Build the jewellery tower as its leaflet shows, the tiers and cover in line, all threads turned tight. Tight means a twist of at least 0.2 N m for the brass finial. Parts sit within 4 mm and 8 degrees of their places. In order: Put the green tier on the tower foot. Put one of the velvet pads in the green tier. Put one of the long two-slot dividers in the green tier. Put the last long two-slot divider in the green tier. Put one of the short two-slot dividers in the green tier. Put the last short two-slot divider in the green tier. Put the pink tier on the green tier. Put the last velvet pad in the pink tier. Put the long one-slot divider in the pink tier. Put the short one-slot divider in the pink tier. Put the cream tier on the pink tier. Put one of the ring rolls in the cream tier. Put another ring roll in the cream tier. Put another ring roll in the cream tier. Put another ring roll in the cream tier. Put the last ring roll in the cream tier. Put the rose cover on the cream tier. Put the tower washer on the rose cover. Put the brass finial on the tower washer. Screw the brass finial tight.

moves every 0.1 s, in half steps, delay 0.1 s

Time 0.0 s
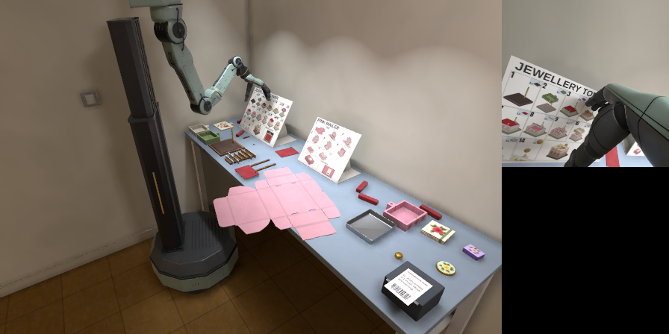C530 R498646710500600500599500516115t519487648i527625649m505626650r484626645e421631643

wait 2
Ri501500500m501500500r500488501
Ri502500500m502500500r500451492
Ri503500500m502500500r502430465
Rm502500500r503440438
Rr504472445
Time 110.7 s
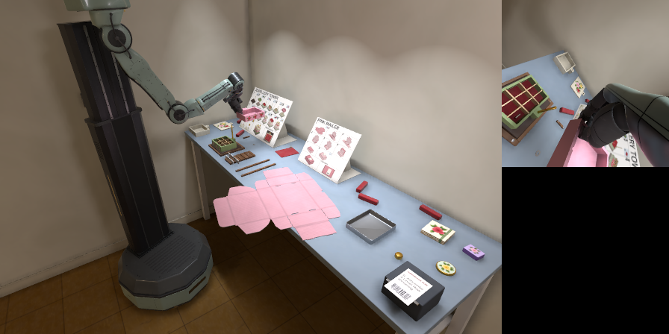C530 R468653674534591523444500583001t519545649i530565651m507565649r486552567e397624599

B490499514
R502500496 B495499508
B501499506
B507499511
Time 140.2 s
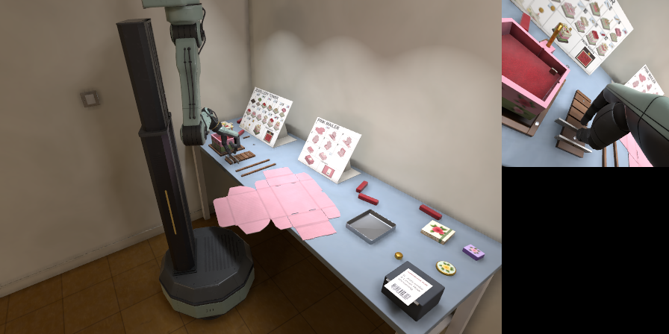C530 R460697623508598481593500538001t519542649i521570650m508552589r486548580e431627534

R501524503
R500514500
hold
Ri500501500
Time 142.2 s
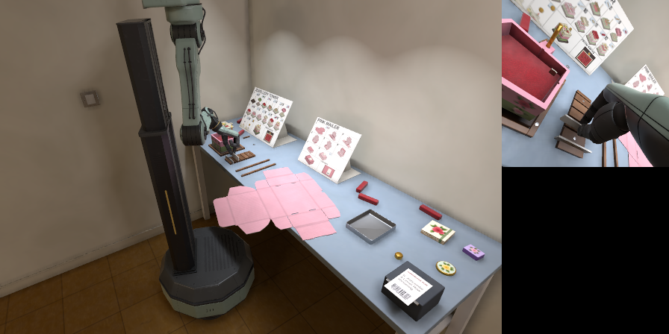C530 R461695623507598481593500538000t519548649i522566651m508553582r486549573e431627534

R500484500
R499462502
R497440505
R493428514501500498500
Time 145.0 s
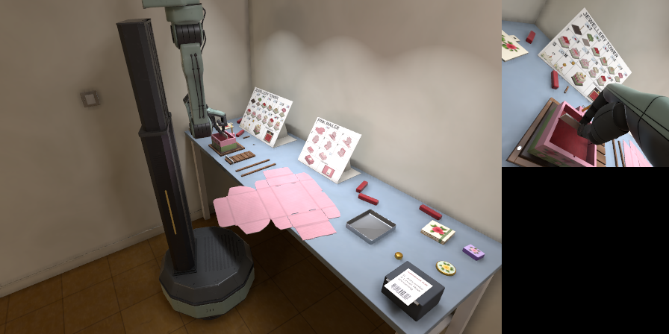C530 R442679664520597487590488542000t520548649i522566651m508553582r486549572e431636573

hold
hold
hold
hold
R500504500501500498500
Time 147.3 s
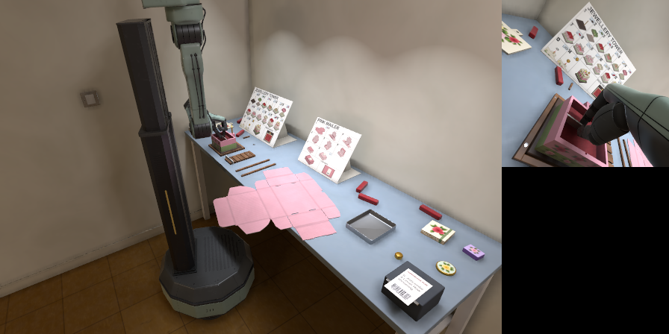C530 R442687664520597487590487542000t519547649i522568651m508553582r486549572e431636572

Rt500496500i499503500
Rm500500502r500500502
Rm500499504r500499505
Ri500500499m500498504r500499505
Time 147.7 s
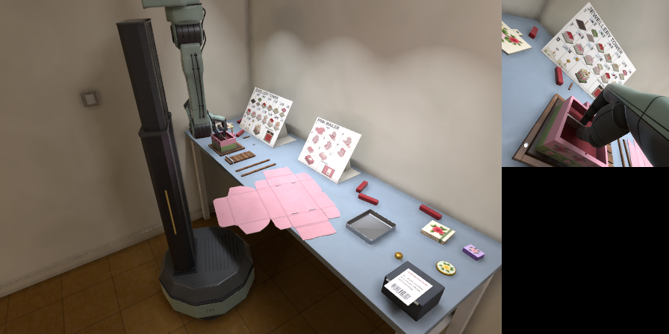C530 R442687664520597487590487542000t519543649i521570651m508553582r486549573e431636572

Rm500499504r500499504
Rm500500503r500500503
hold
Rm500501502
hold
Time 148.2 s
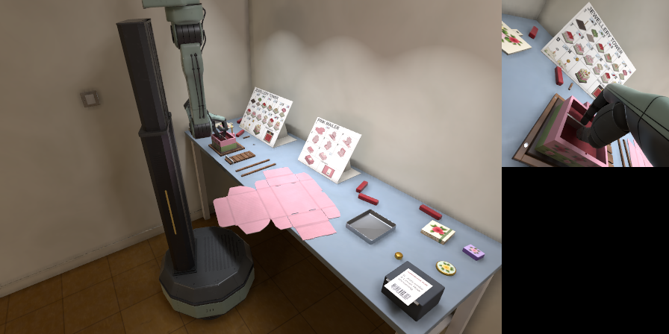C530 R442687664520597487590487542000t519543649i521570650m508552588r486548580e431636572

hold
R502484492498500499500t500499500
R507470481
R514466456493502501500
R522468431488504501500
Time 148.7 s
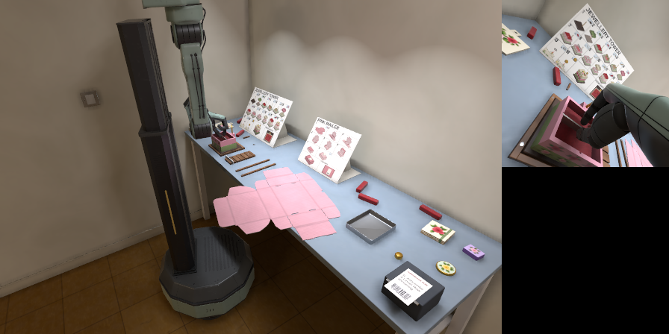C530 R443683661520597486590487542000t519542649i521570650m508552589r486548580e433635569

R527472415488504501500
R529480410487504500500
R530500408486504502500
R529520410486504502500
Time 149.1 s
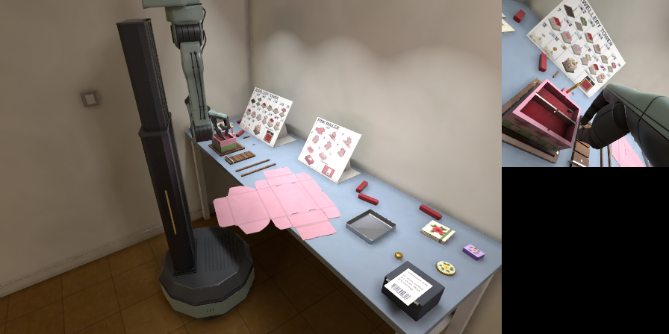C530 R448678644519596478591491541000t519542649i521570650m508552589r486548580e436634558

R529538416484504501500
R526550422486504502500
R524554427488504501500
R519550436488502501500
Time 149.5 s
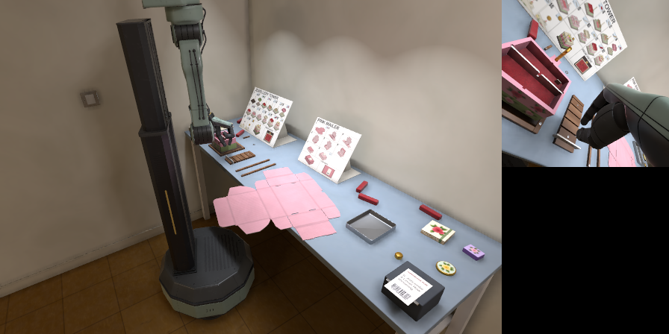C530 R454685625516593468592497539000t519542649i521570650m508552589r486548580e438630544

R513542459
R506532483
R502518496
R500506500498502499500
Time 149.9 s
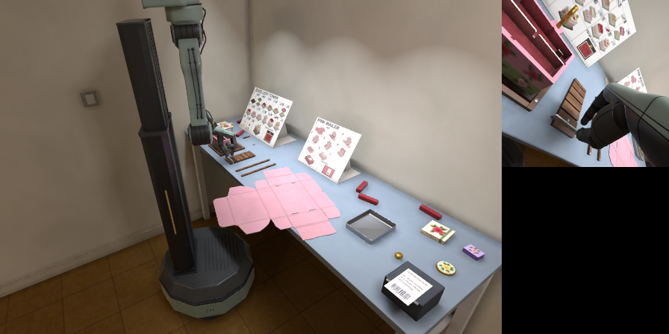C530 R457695615515592463593500538000t519542649i521570650m508552589r486548580e438628537

hold
R500498500500500500500
hold
hold
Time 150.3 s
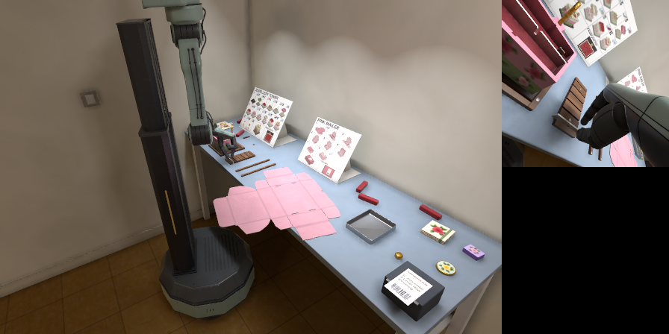C530 R457695615515591462593500537000t519542649i521570650m508552589r486548580e437628538

hold
R500514500
R500526500
R500528500500498500500
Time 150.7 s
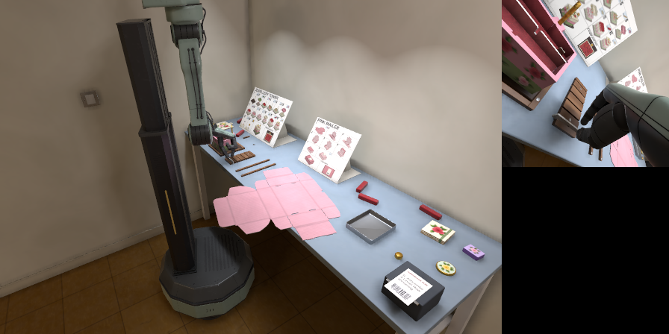C530 R457697615515591462593500537000t519542649i521570650m508552589r486548580e437628538

R500524500
R501514498
R500504500
Rt500503500
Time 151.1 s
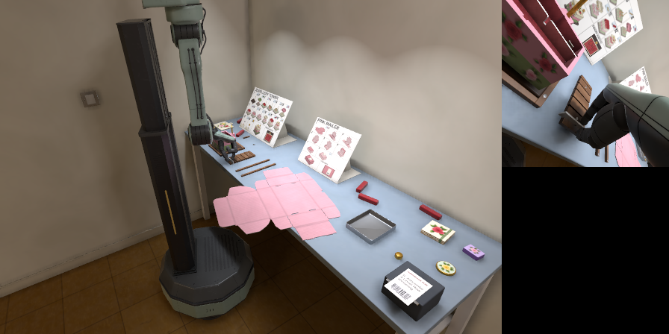C530 R457701615516591462592500538000t519542649i521570650m508552589r486548580e437628539

Rt500506500i500496501
hold
Rt500506500i500495500
R500502500t500503499i501494499
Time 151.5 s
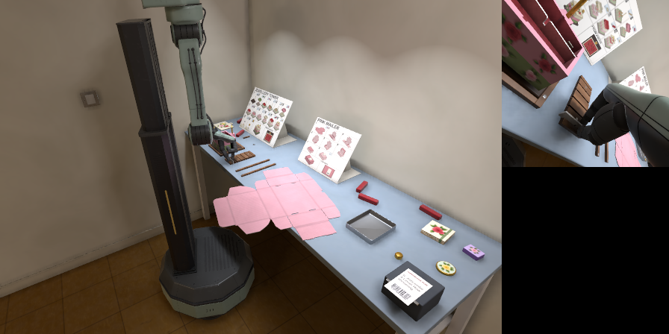C530 R457701615516591462592499538000t519547649i521568651m508552589r486548580e437628539

R500492500t500504499i501493498m500500499r500500499
R500480500t501506498i502490497m500500496r500500496
R501472498t501505498i501494498
R499474497i501496498m500500496r500500496
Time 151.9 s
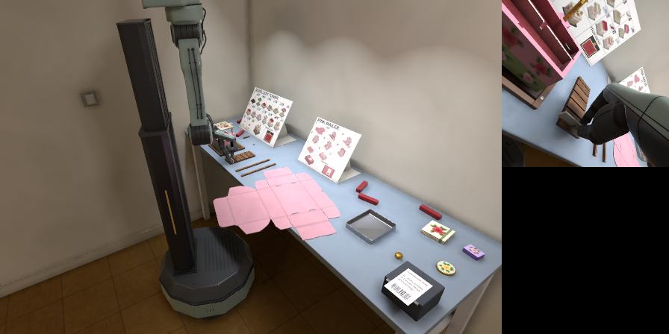C530 R458697615516591462592500538000t519548649i522565651m508552586r486548576e437628538

R500484500m500500497r500501497
hold
Rt500504499m500500498
hold
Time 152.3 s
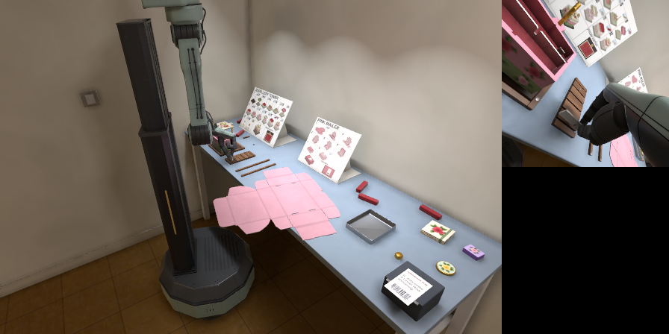C530 R458695615516591462592500538000t520548648i522566650m508552583r486549574e437628538

hold
R498484508500494500500
R500468520500488500500
R500452538503478499500
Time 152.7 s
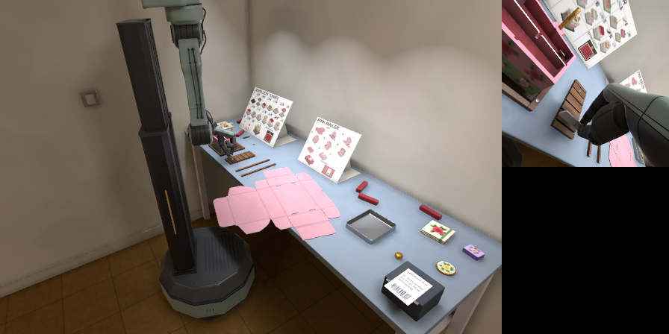C530 R457693616517591463591500541000t519548649i522566650m508552582r486549574e438628538

R499440553504470497500
R498432561504464497500
R497428563504462497500
R499426564504462497500t501505499r500500499
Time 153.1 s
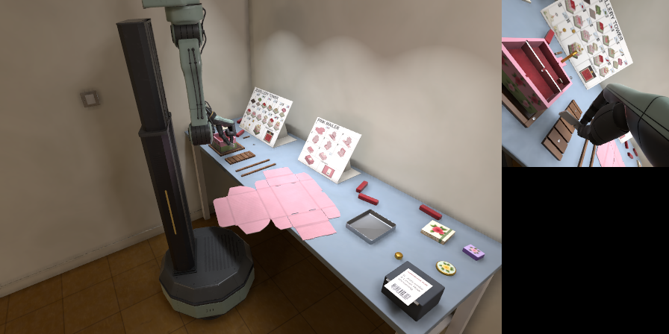C530 R458679628526592470579498561000t519548649i522566650m508552582r486549574e438629539

R499426564504462497500i501494499m500501499
R500426564504462497500t501506498m500501498r500501498
R503428563504462497500t501506498i501492498m500501498r500501498
R510428562504458497500m500500498r500501498
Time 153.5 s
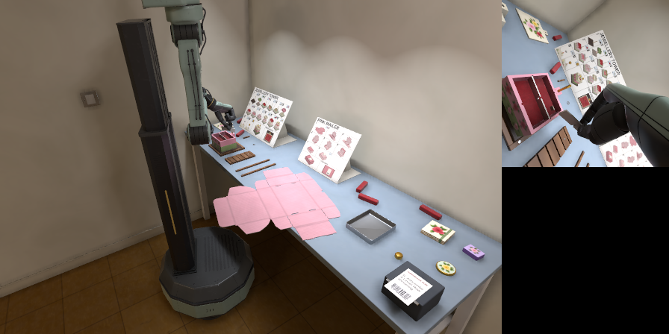C530 R458660645536592483555494584000t520548649i522566651m508553580r486550572e434631545

R522432557505456498500m500500498r500501498
R534448545505460498500
R541466530504466500500
R543474525504468500500
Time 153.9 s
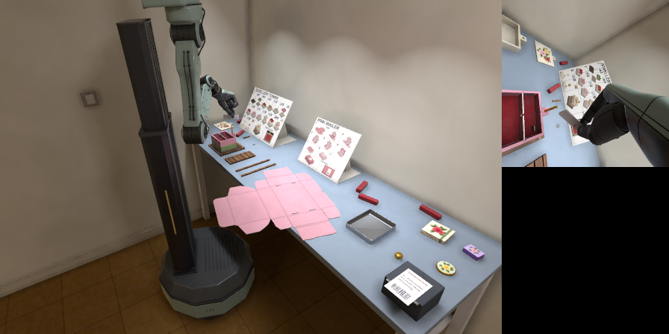C530 R465649656540592497527492596000t520548649i522566651m508553579r486551570e426632550

R546480520504472500500
R549488512503476499500
R549492508503478499500
R550494506503478499500
